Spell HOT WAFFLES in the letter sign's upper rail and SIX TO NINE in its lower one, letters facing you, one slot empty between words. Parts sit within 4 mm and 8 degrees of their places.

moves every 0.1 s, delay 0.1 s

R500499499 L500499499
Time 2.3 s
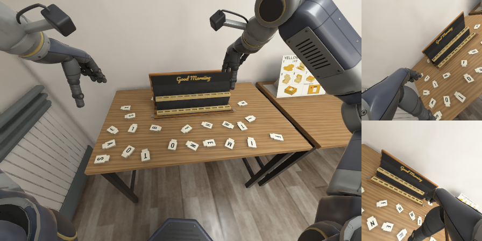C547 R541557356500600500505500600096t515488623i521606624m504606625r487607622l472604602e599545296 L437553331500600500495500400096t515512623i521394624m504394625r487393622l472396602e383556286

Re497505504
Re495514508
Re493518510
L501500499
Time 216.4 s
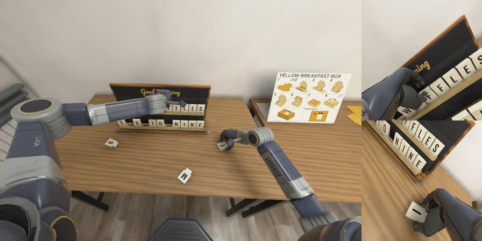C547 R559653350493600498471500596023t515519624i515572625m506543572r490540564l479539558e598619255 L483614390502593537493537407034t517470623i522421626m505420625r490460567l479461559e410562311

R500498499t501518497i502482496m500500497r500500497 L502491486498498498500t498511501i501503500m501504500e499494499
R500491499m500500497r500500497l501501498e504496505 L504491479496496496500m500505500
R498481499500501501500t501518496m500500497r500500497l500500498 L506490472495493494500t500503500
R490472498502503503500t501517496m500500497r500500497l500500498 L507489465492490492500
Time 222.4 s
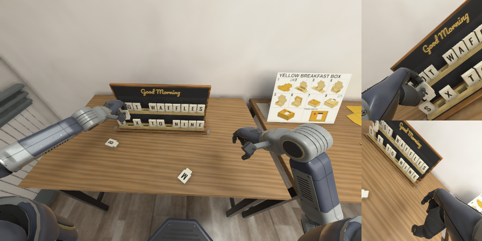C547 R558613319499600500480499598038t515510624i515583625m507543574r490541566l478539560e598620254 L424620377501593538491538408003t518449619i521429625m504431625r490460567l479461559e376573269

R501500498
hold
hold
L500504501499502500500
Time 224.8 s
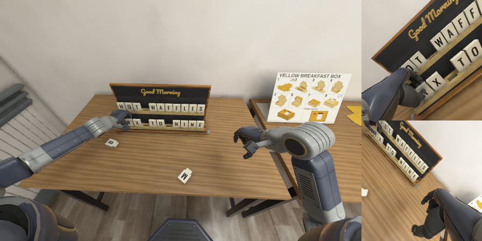C547 R558612320500600500479500598038t515510624i515583625m507543574r490541566l478539560e599618256 L424637379502594535487534407012t517453620i521425625m504427625r490460567l479461559e378580271

R501494505 L501482498t499525504i501494500m502494500
R501494506 L502481495t498521503i502499500m502499500
R501494506 L510479483499501500500t499511502i501504500m501504500
R501494506 L518476467497502500500t499506501i501505500
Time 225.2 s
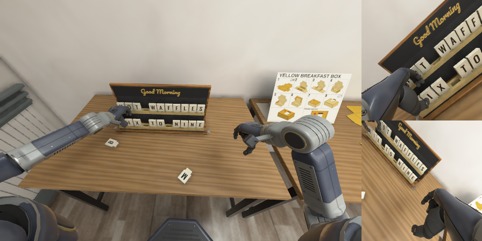C547 R558610323500600500479500598038t515510624i515583625m507543574r490541566l478539560e601616260 L426628375502594534486534407041t515478624i523421625m506423625r490460567l479461559e377575270

R501494506500500500500 L528469450495503501500e492472484
R501494506 L535465439492503501500
R501494505 L535466439489505501500
R501495505 L532470446486507502500
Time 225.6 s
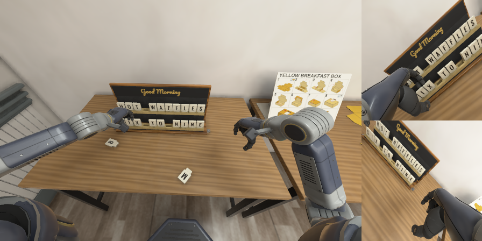C547 R559607327500600500480500598038t515510624i515583625m507543574r490541566l478539560e602612264 L439614351502597524481524405041t515481624i524424625m506425625r490460567l479461559e373561263

R500496504e504493504 L526476457485507502500
R500497503e507491502 L520482468485507502500e506468506
R500498502e507492500 L513488480488506502500e504487507
R500499501500500500500e506493500 L507493489492504501500e502499507
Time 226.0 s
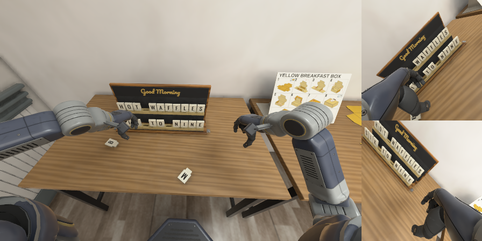C547 R558606328500600500479500598038t515510624i515583625m507543574r490541566l478539560e605609266 L448606336500600503471503404041t515481624i524425625m506425625r490460567l479461559e375547264

L503497495496502500500
hold
hold
hold
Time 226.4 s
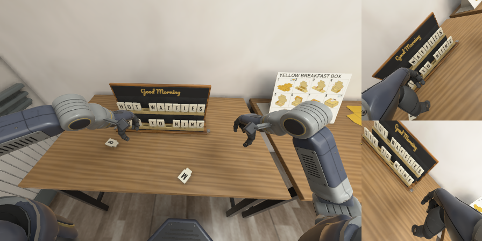C547 R559606329500600500479500598038t515510624i515583625m507543574r490541566l478539560e606608265 L449606334500600500469500405041t515481624i524425625m506425625r490460567l479461559e375547265

hold
hold
R500499499
hold
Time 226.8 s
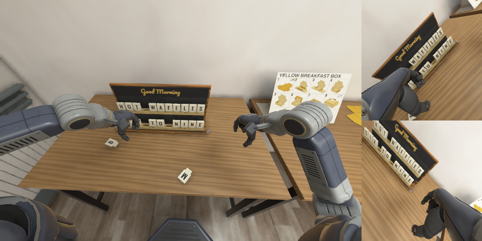C547 R559606329500600500479500598038t515510624i515583625m507543574r490541566l478539560e606608265 L449606334500600500469500405041t515481624i524425625m506425625r490460567l479461559e375547265

hold
hold
hold
hold
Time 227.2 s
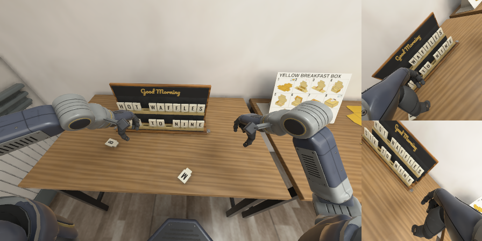C547 R559605329500600500479500598038t515510624i515583625m507543574r490541566l478539560e606608265 L449606334500600500469500405041t515481624i524425625m506425625r490460567l479461559e375547265

done
